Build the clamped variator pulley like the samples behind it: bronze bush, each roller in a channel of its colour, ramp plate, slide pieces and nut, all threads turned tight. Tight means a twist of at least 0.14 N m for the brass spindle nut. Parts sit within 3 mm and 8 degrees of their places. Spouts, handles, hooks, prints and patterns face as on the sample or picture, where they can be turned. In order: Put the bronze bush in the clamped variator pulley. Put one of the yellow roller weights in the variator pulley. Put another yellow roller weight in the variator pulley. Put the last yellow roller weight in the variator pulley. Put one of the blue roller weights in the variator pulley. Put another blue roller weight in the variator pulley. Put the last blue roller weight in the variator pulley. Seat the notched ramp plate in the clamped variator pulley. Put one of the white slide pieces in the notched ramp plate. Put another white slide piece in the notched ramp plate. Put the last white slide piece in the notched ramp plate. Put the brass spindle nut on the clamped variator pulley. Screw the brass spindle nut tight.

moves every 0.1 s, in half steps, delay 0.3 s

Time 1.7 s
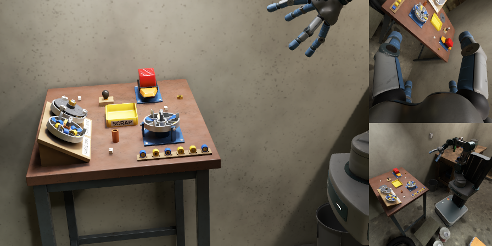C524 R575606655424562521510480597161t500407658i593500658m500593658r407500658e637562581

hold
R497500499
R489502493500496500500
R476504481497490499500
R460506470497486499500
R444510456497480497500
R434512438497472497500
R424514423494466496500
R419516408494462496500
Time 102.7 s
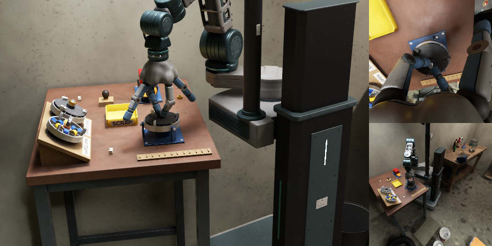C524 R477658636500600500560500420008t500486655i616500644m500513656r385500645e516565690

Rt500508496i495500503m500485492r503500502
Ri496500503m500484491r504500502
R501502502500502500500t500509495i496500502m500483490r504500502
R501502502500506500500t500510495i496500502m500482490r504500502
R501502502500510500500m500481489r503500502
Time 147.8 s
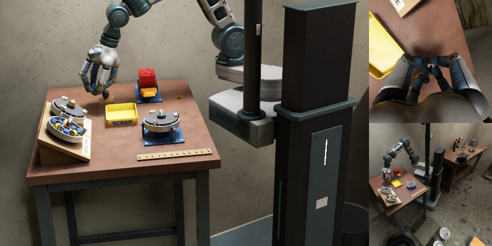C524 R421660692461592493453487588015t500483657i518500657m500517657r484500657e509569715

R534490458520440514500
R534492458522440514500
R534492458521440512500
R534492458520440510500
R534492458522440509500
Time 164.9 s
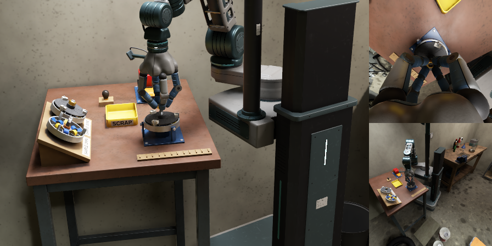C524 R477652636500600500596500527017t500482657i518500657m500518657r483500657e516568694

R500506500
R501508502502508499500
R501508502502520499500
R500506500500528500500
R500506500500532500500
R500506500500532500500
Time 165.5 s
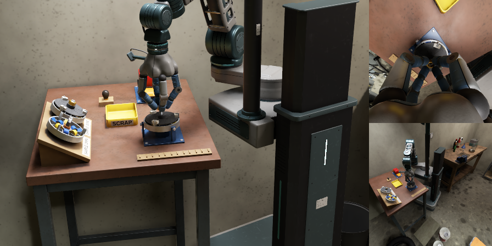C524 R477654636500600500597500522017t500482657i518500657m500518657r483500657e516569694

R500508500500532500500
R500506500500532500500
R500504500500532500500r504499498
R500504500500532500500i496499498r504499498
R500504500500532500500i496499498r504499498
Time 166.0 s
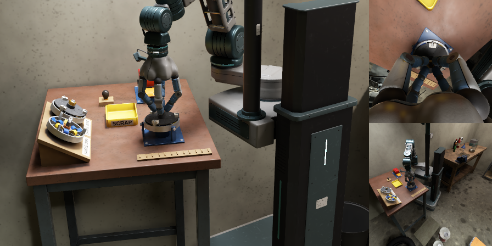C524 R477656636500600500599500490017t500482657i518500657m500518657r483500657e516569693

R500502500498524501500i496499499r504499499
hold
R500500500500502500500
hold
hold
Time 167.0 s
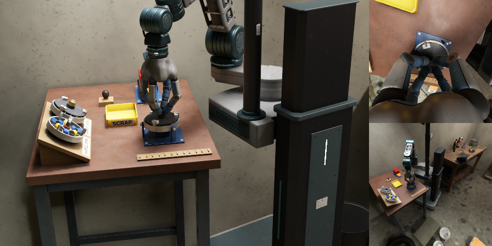C524 R477656636500600500591500459017t500483656i518500657m500518657r483500657e516569693

R498502501500606500500i493499497r506499497
R498502501500606500500i493499497r506499497
R498502501500606500500
R498502501500606500500
R500502500500606500500
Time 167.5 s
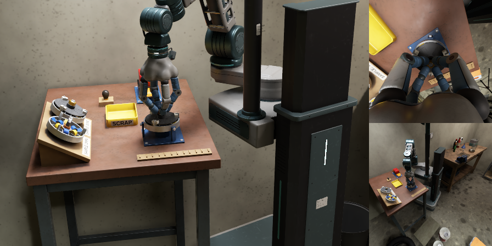C524 R477656636500600500528500404016t500482657i518500657m500518657r484500657e516569693

R500502500500606500500
R498502501500606500500
R500502500500606500500e501504504
R500502500500608500500
R500502500500608500500
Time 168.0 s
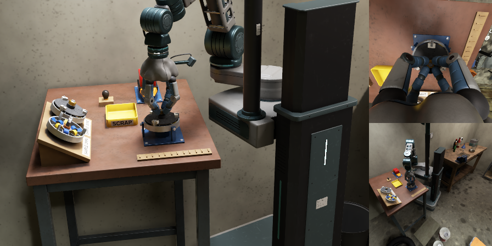C524 R477656636500600500429500430016t500482657i518500657m500518657r484500657e516568693

R500502500500606500500
R500502500498604501500
R500502500498606501500
R500502500500606500500
R500502500500606500500
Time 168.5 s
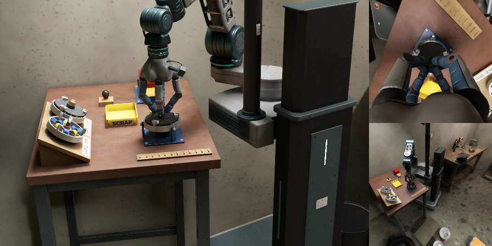C524 R477656636500600500402500521016t500482657i518500657m500518657r483500657e516569693

R500502500500606500500
R500502500500606500500
R500502500500606500500
R500502500500602500500
R500502500500584500500
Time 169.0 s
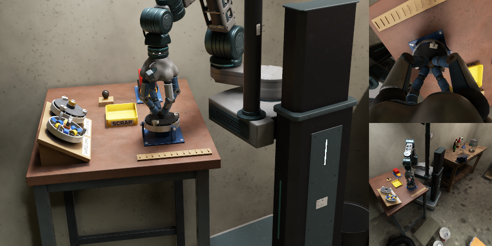C524 R477656636500600500464500593016t500482657i518500657m500518657r483500657e516568693

R498502501500560500500
R498502501500532500500
R500502500500512500500
hold
hold
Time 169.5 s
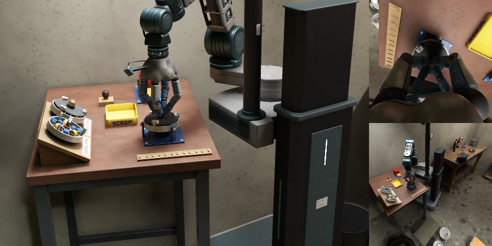C524 R477656636500600500529500596016t500482657i518500657m500518657r483500657e516568693

Ri495499498m500495498r505499498
Rt500501499i498500499m500498499r502500499
Rt500499500i501500500m500501500r499500500
Rt500496500i503500500m500503500r497500500
Rt500497500i503500500r497500500
hold
R500500500500496500500m500501500r498500500
R498500501500482500500t500499500i501500500m500501500r498500500
R498500501500464500500i501500500m500501500
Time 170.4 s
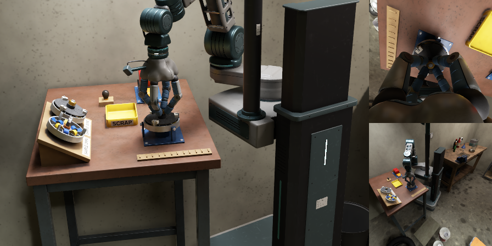C524 R477657636500600500530500595022t500479657i520500657m500520657r481500657e516568693

R500500500501432502500m500501500
R500500500501404502500t500499500
R500500500500392500500t500499500r499500500
R500500500500390500500t500500501e499510503
R500500500500390500500
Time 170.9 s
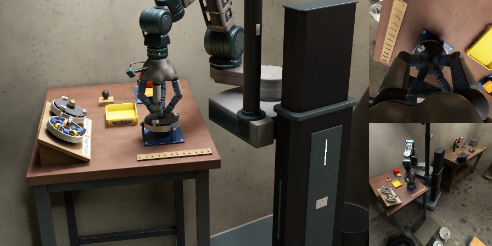C524 R477657636500600500492500600025t500478657i522500657m500522657r478500657e516568693

R503500501500390500500
R500500500500390500500
R500500500500390500500
R501500502500388500500
R500500500500388500500
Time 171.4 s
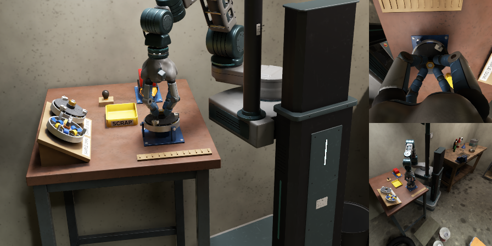C524 R477657636499600500411500545025t500478658i522500657m500522657r478500657e516569693

R500500500502390499500
R500500500502390499500
R500500500500390500500
R500500500500390500500
R500500500500390500500
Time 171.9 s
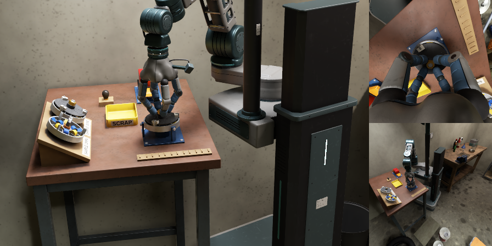C524 R477657636500600500416500446025t500478658i522500657m500522657r477500657e516569693

R502502499500390500500
R500502500500390500500
R500500500500388500500
R500500500500388500500
R500500500500390500500
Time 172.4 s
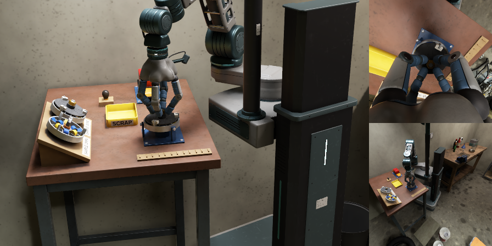C524 R477657636500600500502500400025t500478658i522500657m500522657r477500657e515569693

R501500502500390500500
R500500500500390500500
R502500499500390500500
R502500499498390501500
R501500502498390501500
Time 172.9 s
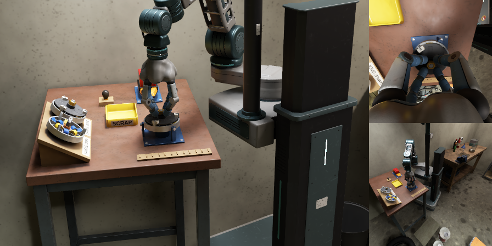C524 R477657636501600500581499442025t500478658i522500657m500522657r477500657e515569693

R501500502501392502500
R500500500501412502500
R499500498500438500500
R498500501500468500500
R500500500500490500500
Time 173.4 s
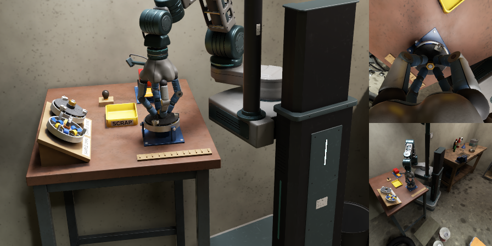C524 R477657636500600500588500547025t500478658i522500657m500522657r477500657e516569693

hold
hold
R500498500500500500500t500505499i496500500m500496500r504500500
Rt500505499
Rt500505500i496500500m500496500r504500500
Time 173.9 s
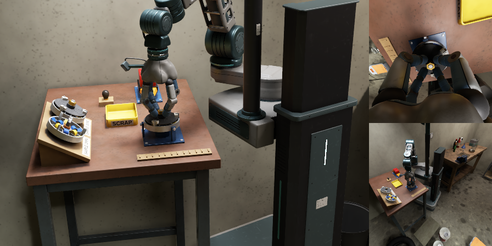C524 R477657636500600500577500564025t500478658i522500657m500522657r477500657e515569693

Rt500504500i495500500m500496500r504500500
Rt500500499i498500499m500498499r501500499
Rt500502498i494500497m500494497r506500497
Rt500505496i490500494m500489494r510500494
Rt500507497i489500494m500488494r512500494
R500500500500502500500r511500495
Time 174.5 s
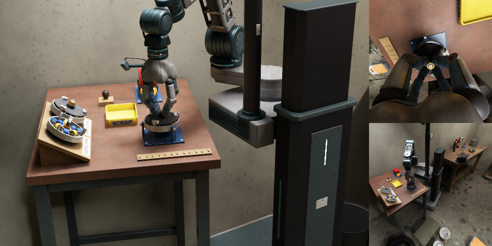C524 R477657636500600500577500564017t500483657i518500657m500518657r481500657e515569693

R500500500500516500500
R501498502500536500500
R501498502500568500500
R500500500500596500500
R500500500500608500500
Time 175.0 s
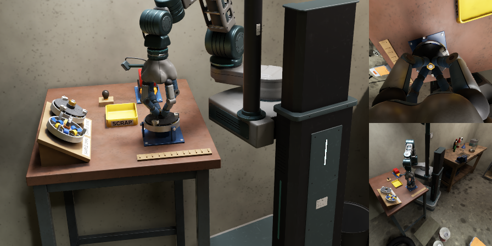C524 R477657636500600500584500554015t500484656i517500657m500518657r482500657e515569693

R500498500500612500500e502504506
R500500500500612500500
R500500500500610500500
R500500500500610500500
R500500500500610500500
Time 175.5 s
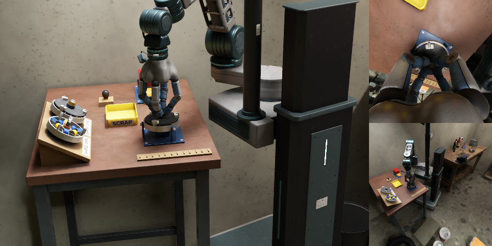C524 R477657636500600500592500461015t500484656i517500657m500518657r482500657e515569693

R500500500500612500500
R499500498500612500500
R499500498500610500500
R497500499500610500500
R497500499500612500500
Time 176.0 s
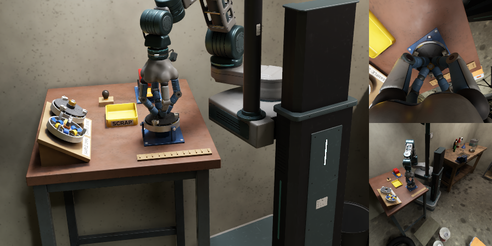C524 R477658636500600500514500401015t500484656i517500657m500518657r482500657e516569693

R498500501500612500500
R498500501500610500500
R498500501500610500500
R498500501500612500500
R498500501500612500500e498506501
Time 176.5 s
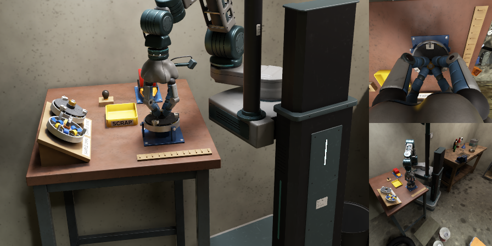C524 R477658636500600500429500430015t500484656i518500657m500517657r482500657e516569693

R498500501500612500500
R498500501498610501500
R498500501500610500500
R498500501500612500500
R498500501500612500500
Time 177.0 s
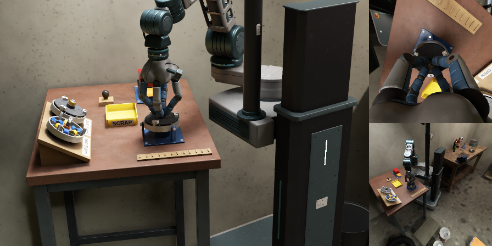C524 R477658636500600500403500525015t500484656i517500657m500517657r482500657e515569693

R498500501501610502500
R498500501501610502500
R499500503500608500500
R499500503500588500500
R498500501500562500500
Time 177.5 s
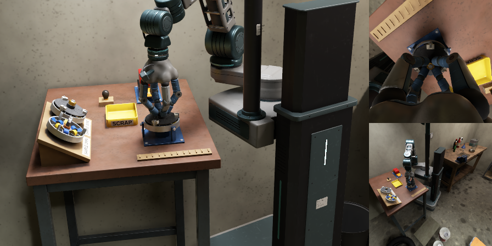C524 R477658636500600500471500596015t500484656i517500657m500517657r482500657e515569693

R500500500500534500500
hold
hold
hold
Rt500503499i495500498m500495498r505500498
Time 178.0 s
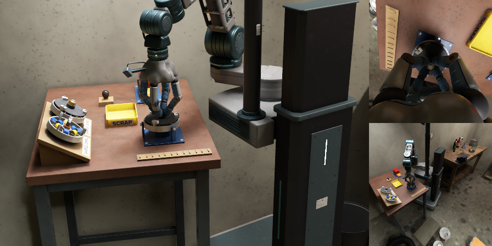C524 R477658636500600500530500595015t500484656i517500657m500517657r482500657e515569693

Rt500501500i499500500m500501500r499500500
Rt500498500i502500500m500502500r498500500
Rt500497500i503500500m500503500r497500500
R501500502
hold
R500500500500492500500t500498500i501500500
R500500500500476500500i501500500m500501500
R500500500500448500500t500498500i501500500
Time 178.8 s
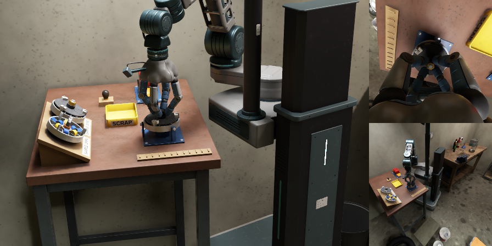C524 R477658636500600500530500595021t500481657i520500657m500521657r479500657e515569693

R500498500500416500500i501500500m500501500
R500500500500396500500
R500500500500390500500
R500500500500390500500r499500500
R500500500500390500500
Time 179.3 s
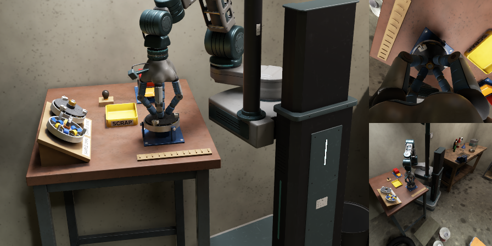C524 R477658636500600500483500598025t500478657i522500657m500522657r478500657e515569693

R500500500500390500500
R501500502500388500500
R503500501500388500500
R500500500499390498500
R500500500499390498500
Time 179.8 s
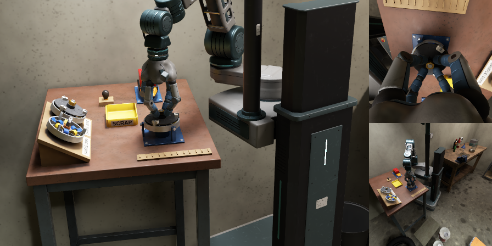C524 R477658636500600500407500536025t500478657i522500657m500522657r477500657e516568693

R500500500500390500500
R500498500500390500500
R500498500500390500500
R500500500500390500500
R500500500500390500500e501508504
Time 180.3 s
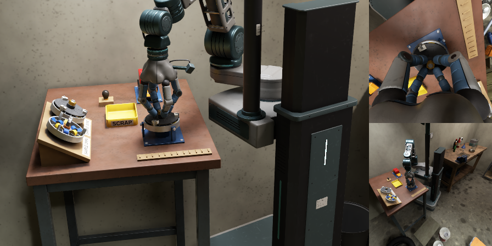C524 R477658636500600500415500447025t500478657i522500657m500522657r477500657e515568693

R500500500500388500500
R500500500500388500500
R502500499500390500500
R502500499501390502500
R501500502501390502500
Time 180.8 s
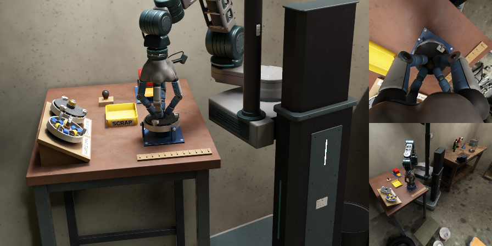C524 R477658636501600500502500400025t500478657i522500657m500522657r477500657e515570693

R500500500500390500500
R500500500500390500500
R500500500500388500500
R502500499500388500500
R500500500500390500500
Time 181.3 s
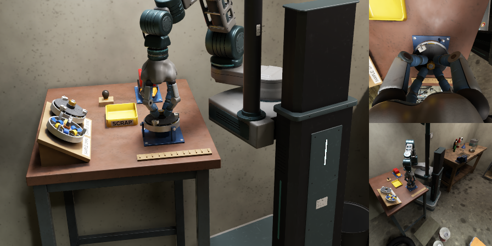C524 R477658636500600500587500450025t500478657i522500657m500522657r477500657e515569693

R501498502500404500500
R501498502500426500500
R500500500500452500500
R500500500500478500500
hold
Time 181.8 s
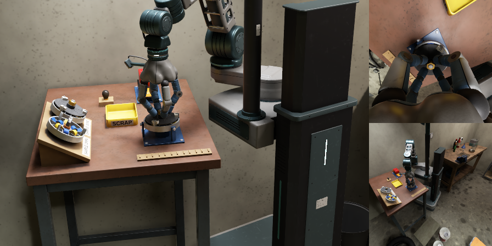C524 R477658636500600500586500551025t500478657i522500657m500522657r477500657e516569693

hold
hold
Rt500503500i496500500m500496500r504500500
hold
Rt500503500m500496500r504500500
Rt500504500i496500500m500495500r504500500
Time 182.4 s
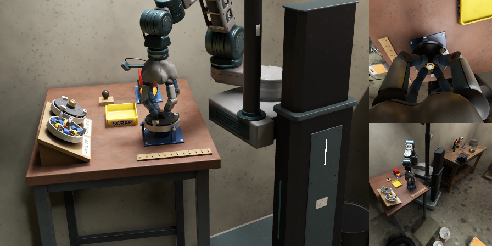C524 R477658636500600500577500564024t500479657i521500657m500522657r478500657e515569693

Rt500499500i496500500m500501500r504500500
Rt500498500i498500500r499500500
Rt500503499i497500498m500494497r504500498
Rt500507497i492500495m500489495r509500495
Rt500506498i492500496r509500496
Rm500491496
R500500500498510501500
R500500500498526501500
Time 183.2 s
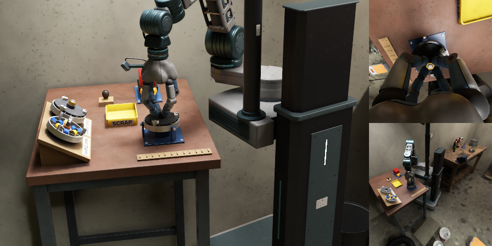C524 R477658636500600500577500564017t500482657i516500657m500518657r482500657e515569693

R500500500500552500500t500505498m500491496
R499500498500582500500m500490496r509500496
R499500498500604500500t500506497i491500495m500489495r510500495
R500500500500610500500t500507497i490500495m500488494r511500495
R498500501500610500500m500487494
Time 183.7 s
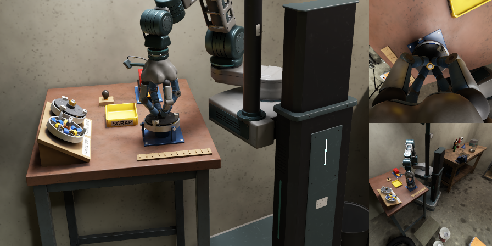C524 R477658636500600500595500531017t500482657i516500657m500518657r483500657e516569693

R497500499500610500500i490500495
R497500499500612500500
R497500499500612500500
R498500501500612500500
R498500501500612500500e498506501
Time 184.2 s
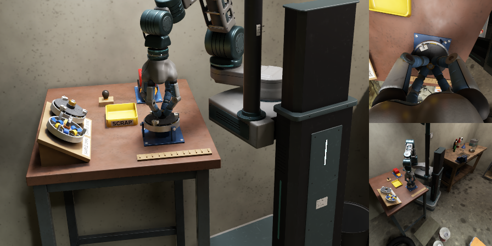C524 R477658636500600500576500435017t500482657i516500657m500518657r483500657e516569693

R498500501500610500500
R498500501500610500500
R498500501500612500500
R498500501500612500500
R498500501500612500500
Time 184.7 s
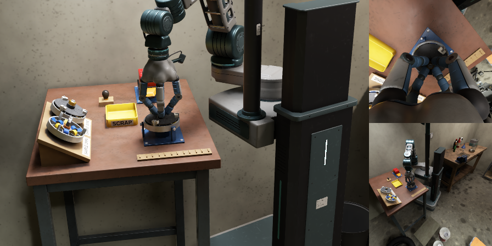C524 R477658636500600500493500400017t500482657i516500657m500518657r483500657e516569693

R498500501500610500500
R498500501500610500500
R498500501500612500500
R498500501500612500500
R498500501500610500500
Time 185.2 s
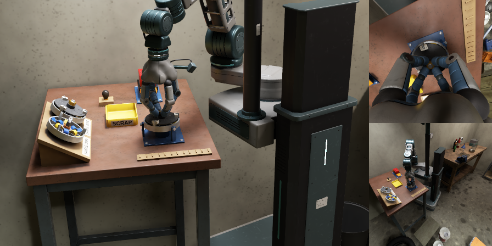C524 R477658636500600500407500464017t500482657i516500657m500518657r483500657e515569693

R498500501500610500500
R499500503500612500500
R499500503500612500500
R500500500500612500500e502504506
R500500500501610502500
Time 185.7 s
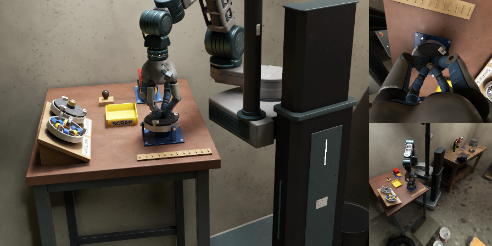C524 R477658636500600500421500562017t500482657i516500657m500517657r483500657e515569693

R500500500501610502500
R500500500500598500500
R500500500500576500500
R500500500500548500500
R500500500500520500500
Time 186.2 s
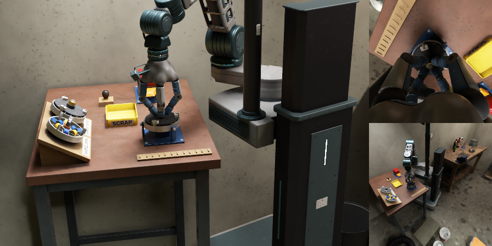C524 R477658636500600500509500600017t500482657i516500657m500518657r483500657e515569693

hold
Ri491500496m501487494
hold
Rt500504498i496500498m501493497r506500497
Rt500499500i500500499m500500499r499500500
Rt500498500i502500500m500502500r498500500
Rt500497500i503500500m500503500r497500500
hold
Rt500499500
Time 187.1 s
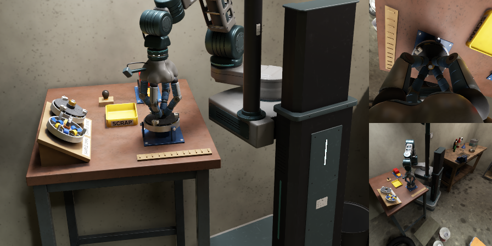C524 R477658636500600500530500595021t500480657i518500657m500520657r480500657e515569693

R500500500500492500500t500499500i502500500m500501500r498500500
R500500500500476500500i502500500m500501500
R500500500500448500500m500501500
R501500502500416500500i502500501
R501500502500398500500
R500498500500392500500
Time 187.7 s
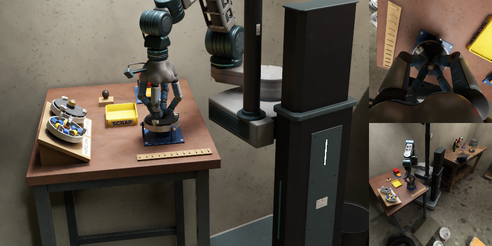C524 R477658636500600500518500598025t500478657i521500657m500522658r478500657e515569693

R500498500500390500500
R500500500500388500500
R500500500500388500500
R500500500500390500500
R500500500499390498500
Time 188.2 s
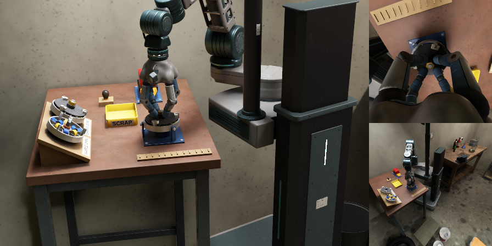C524 R477658636500600500422500563025t500478657i523500658m500522658r478500657e515569693

R500500500499388498500
R500500500500390500500
R502500499500390500500
R502500499500390500500
R500500500500390500500
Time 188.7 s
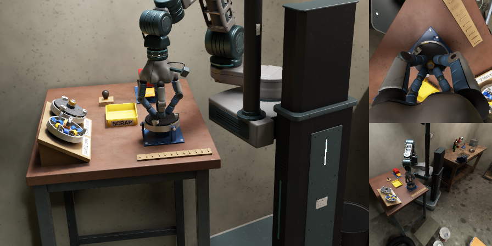C524 R477658636500600500406500466025t500478657i523500658m500522658r478500657e515569693

R500498500500388500500
R500498500500388500500
R500500500500390500500
R500500500500390500500
R500500500500390500500
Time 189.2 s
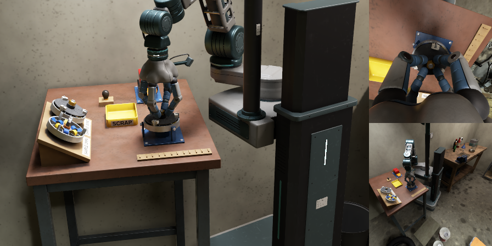C524 R477658636500600500481500402025t500478657i523500658m500522658r478500657e515569693

R500500500500390500500
R500500500500390500500
R502500499498388501500
R502500499498388501500
R501500502501390502500
